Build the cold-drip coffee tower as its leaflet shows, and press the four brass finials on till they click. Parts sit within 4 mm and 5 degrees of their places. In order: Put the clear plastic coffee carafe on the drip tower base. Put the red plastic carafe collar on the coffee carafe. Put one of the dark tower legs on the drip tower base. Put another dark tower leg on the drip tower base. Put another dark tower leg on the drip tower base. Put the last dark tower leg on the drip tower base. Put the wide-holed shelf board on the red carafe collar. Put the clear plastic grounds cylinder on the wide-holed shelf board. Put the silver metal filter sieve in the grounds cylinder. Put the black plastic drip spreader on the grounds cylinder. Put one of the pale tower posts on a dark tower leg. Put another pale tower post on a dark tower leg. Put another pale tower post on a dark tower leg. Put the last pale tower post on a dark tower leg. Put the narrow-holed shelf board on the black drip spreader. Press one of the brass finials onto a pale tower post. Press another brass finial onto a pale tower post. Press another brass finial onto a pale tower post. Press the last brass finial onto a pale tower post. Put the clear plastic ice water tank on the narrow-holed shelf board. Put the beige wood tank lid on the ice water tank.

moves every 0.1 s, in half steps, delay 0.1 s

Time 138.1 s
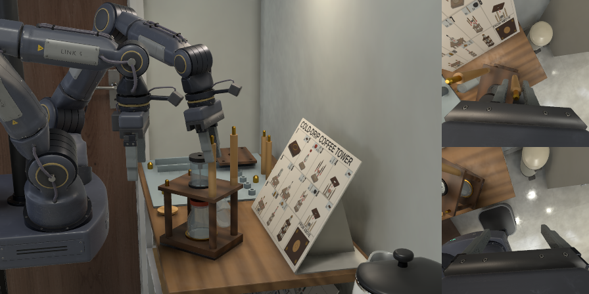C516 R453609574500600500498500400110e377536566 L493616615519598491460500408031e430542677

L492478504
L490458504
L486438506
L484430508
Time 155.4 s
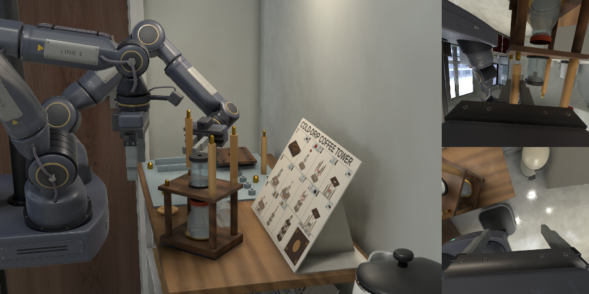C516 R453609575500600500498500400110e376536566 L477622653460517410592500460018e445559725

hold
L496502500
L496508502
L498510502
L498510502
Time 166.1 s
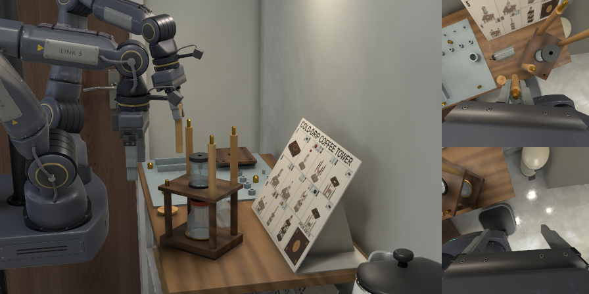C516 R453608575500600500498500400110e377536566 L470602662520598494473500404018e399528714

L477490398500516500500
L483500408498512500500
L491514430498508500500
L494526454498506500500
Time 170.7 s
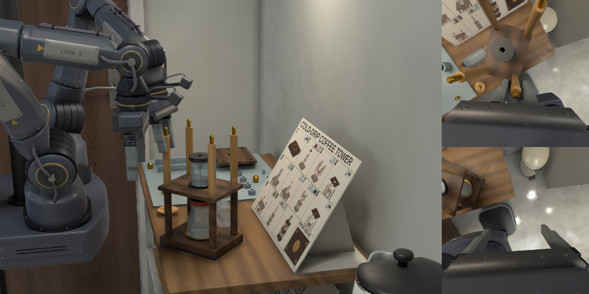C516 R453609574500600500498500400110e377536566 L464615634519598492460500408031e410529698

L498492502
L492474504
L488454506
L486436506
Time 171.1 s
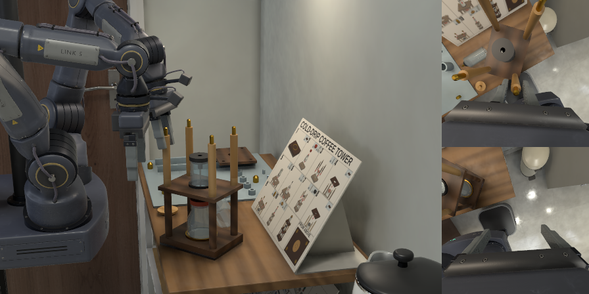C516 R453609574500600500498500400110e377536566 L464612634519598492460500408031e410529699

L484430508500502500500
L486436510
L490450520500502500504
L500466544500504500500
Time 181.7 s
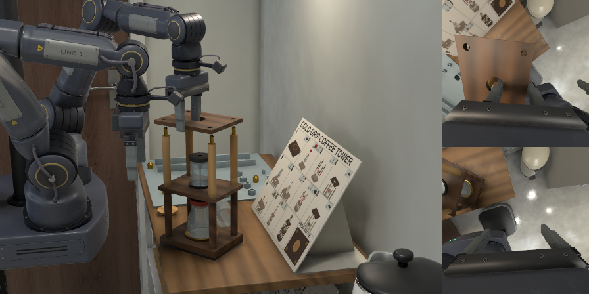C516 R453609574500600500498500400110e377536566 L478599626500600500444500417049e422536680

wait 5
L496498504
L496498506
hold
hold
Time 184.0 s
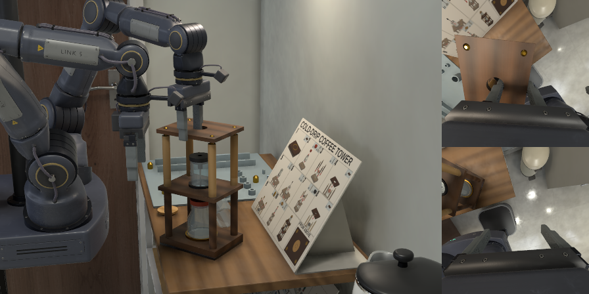C516 R453609574500600500498500400110e377536566 L479605626501600500445501416049e423537680

L498508502
L498508502
L498504502
L498498502
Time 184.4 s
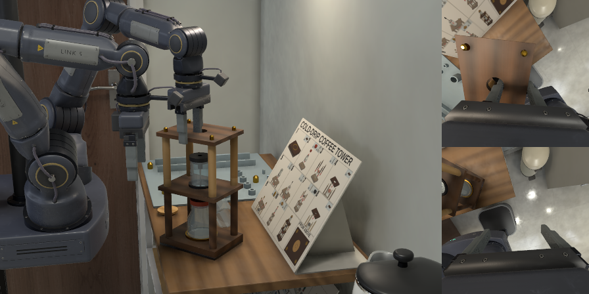C516 R453609574500600500498500400110e377536566 L479607626501600500445500416049e423537680

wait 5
L498498502500500500514
L498498502500500500513
hold
hold
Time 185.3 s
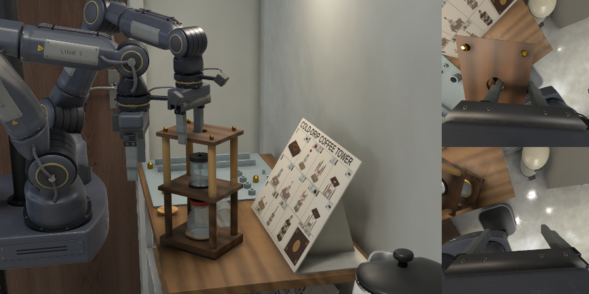C516 R453609574500600500498500400110e377536566 L479607626501600500445501416061e423537680

hold
L496486502
L496466502
L496446506498502500500
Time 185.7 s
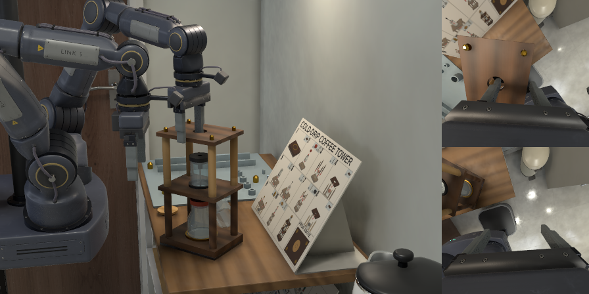C516 R453609574500600500498500400110e377536566 L479605626501600500445501416062e423537680

L496432514498506498494
L492436534498508498500
L483448556496512498495
L479470580494516498500
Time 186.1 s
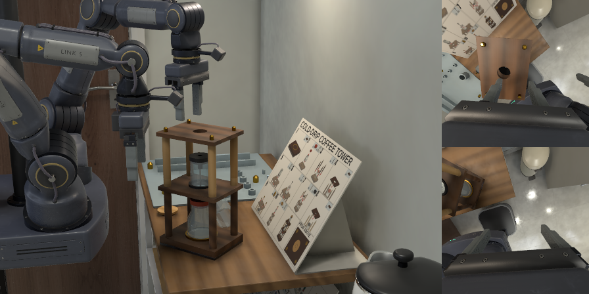C516 R453609574500600500498500400110e377536566 L478592631502600499441500419051e420535684

L475490594494518498495
L473508598494520498500
L473520598494524498495
L473530600494526496500
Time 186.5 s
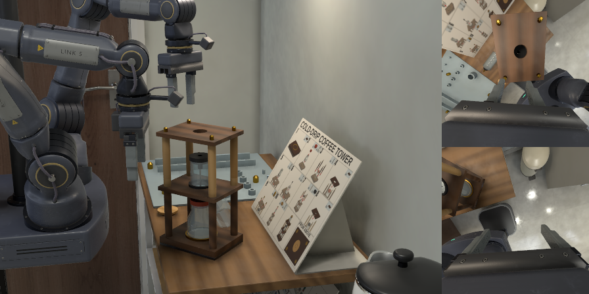C516 R453609574500600500498500400110e377536566 L473591651503600493430497429041e411530700

L473534596492524496495
L473540596492526496500
L475544592492528496500
L475550590492528496500
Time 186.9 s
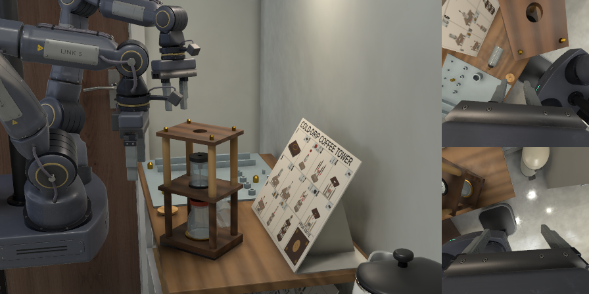C516 R453608575500600500498500400110e377536566 L468600671504599487417496444036e399528716

L475554588492528498500
L475558586492528496500
L477560580492528496500
L477562578494528496500
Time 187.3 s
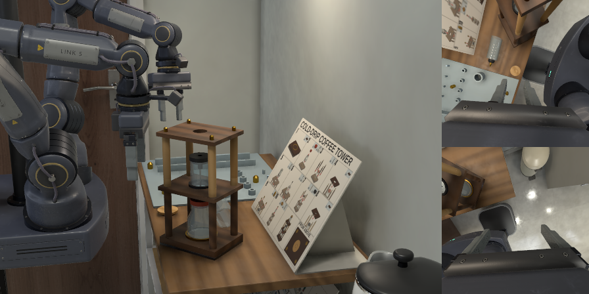C516 R453608575500600500498500400110e377536566 L463612690504598479407495462036e390529723

L479568578494528496500
L479572572492526496500
L479578570492526496500
L481580564494526496500
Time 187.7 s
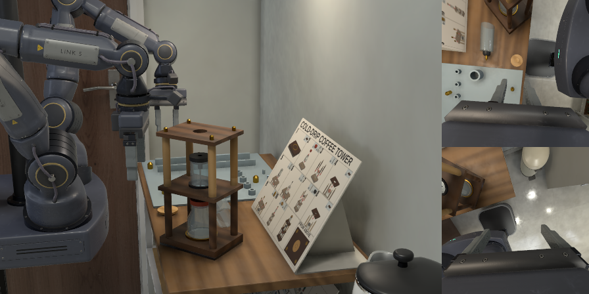C516 R453608575500600500498500400110e377536566 L458627706501596473402496482036e390530726

L483586560494524496500
L486590552494522496500
L486594544494522496500
L490592532496518498500e572532525
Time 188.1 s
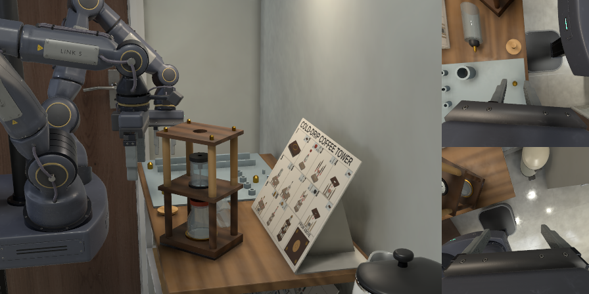C516 R453608575500600500498500400110e376536566 L455646718499595468400498500036e401533730

L492584520498514498500e568536525
L496570510498510498500e556534525
L498550504498506498500
L498532500
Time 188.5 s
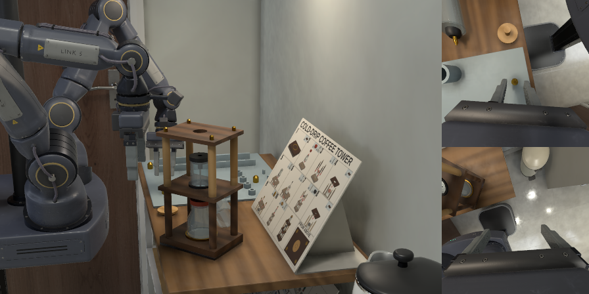C516 R453608575500600500498500400110e376536566 L454664722496594465400500509036e415541736

L498518500
L498508500
hold
hold
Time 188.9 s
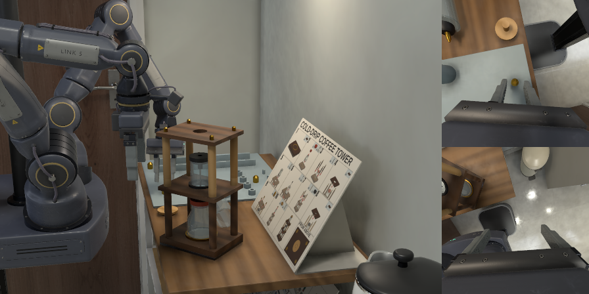C516 R453608575500600500498500400110e377536566 L454667722496594466400500510036e419544738

hold
hold
L498498498
L500498496
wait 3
L498514500
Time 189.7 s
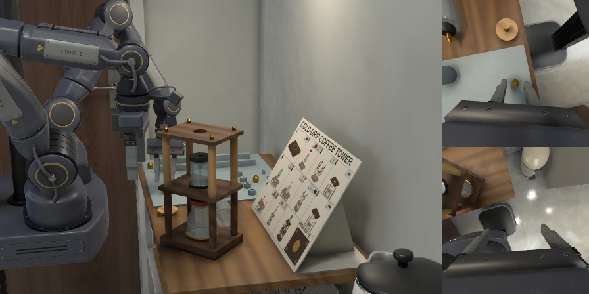C516 R453608575500600500498500400110e377536566 L454667722496594466400500510036e419544737

L498528498
L498530498
L500526500
L500520500
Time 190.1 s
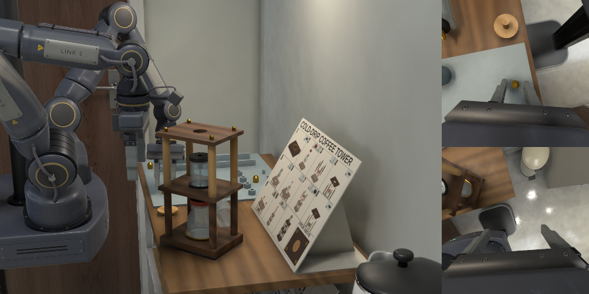C516 R453608575500600500498500400110e377536566 L454672721496594466401500510036e422546739

L498512500
hold
hold
L498498500502500500473
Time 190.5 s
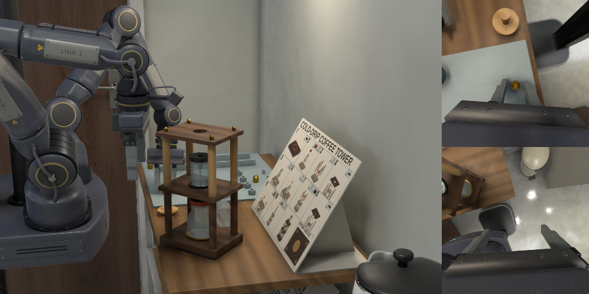C516 R453608575500600500498500400110e377536566 L454675721496594466400500510036e424549740

hold
hold
hold
hold
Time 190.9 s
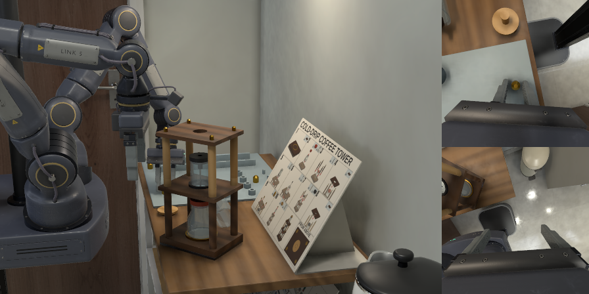C516 R453608575500600500498500400110e377536566 L454675721496594466400500510023e424548740

hold
L500496498
L500480498
L500458498
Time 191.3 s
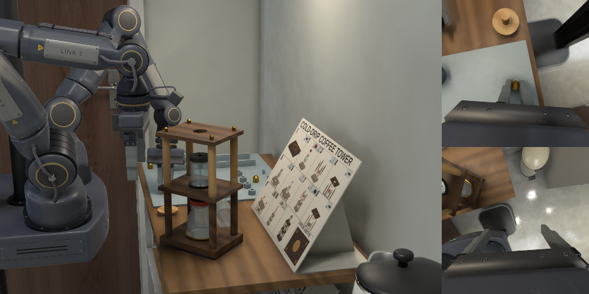C516 R453608575500600500498500400110e377536566 L454674721496594466400500510018e424548740

L504430488500498498500
L512410474
L520406462500498500500
L526408452498496502500
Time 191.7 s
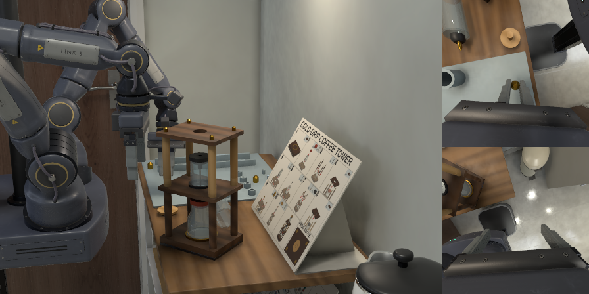C516 R453608575500600500498500400110e377536566 L456659718498594467400501509018e415540734

L533410442498494500500
L535416438500496500500
L537418436500496500500
L537422434498494500500
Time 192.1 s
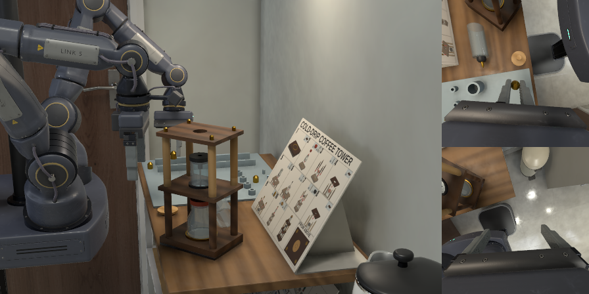C516 R453608575500600500498500400110e377536566 L463640705498594467400500505018e406534728

L539426430498494500500e496490474
L541428428500496500500
L541430426500496500500
L543432426498494500500
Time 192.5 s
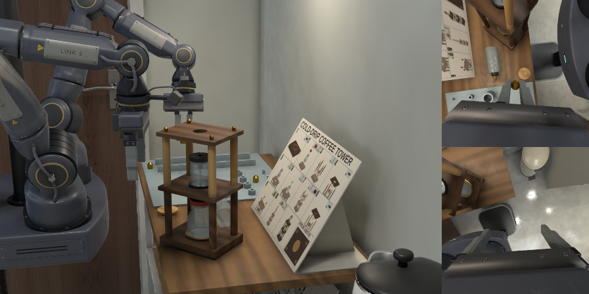C516 R453608575500600500498500400110e377536566 L472624690500594467400500501018e405531722

L543436426498494500500
L543436424500494500500
L543436422500494500500
L545438422500494498500
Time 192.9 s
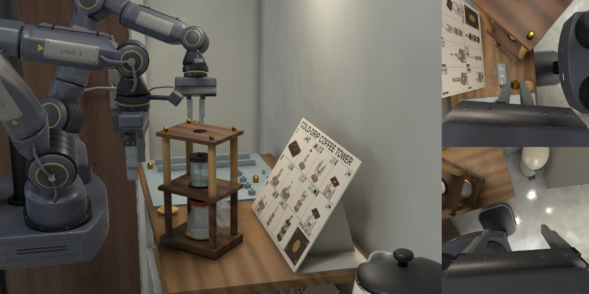C516 R453608575500600500498500400110e377536566 L482610674501594466400499497018e409531717

L545442420498496498500
L545446420498496500500
L547448418500494500500
L547452418
